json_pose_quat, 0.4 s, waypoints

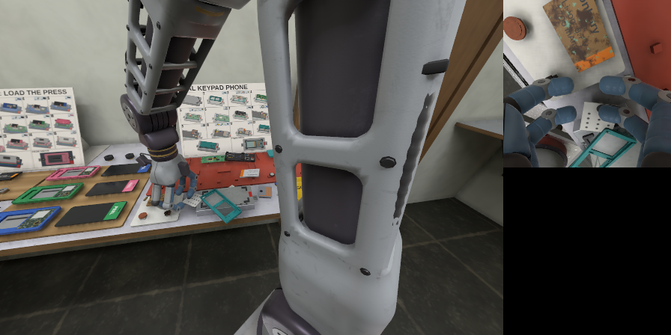R 704 60 22, 0 0 -100, 56 -83 0, 25, tips 18 -20 131, 18 20 130, -18 20 131, -18 -20 131. Base. Head -41 34. Camera 313 132 368, 63 -54 -56, -66 -76 0
{"arm": {"position": [0.704, 0.060, 0.022], "rotation": [0.001, 0.956, 0.293, -0.001], "gripper": 0.025, "thumb": [0.018, -0.020, 0.131], "index": [0.018, 0.020, 0.130], "middle": [-0.018, 0.020, 0.131], "ring": [-0.018, -0.020, 0.131]}, "base": [0.000, 0.000, 0.000], "head": [-0.714, 0.592]}

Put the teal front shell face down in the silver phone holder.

{"arm": {"position": [0.701, 0.057, 0.032], "rotation": [0.001, 0.960, 0.281, -0.002], "gripper": 0.037, "thumb": [0.018, -0.027, 0.131], "index": [0.018, 0.027, 0.130], "middle": [-0.018, 0.027, 0.131], "ring": [-0.018, -0.027, 0.131]}}
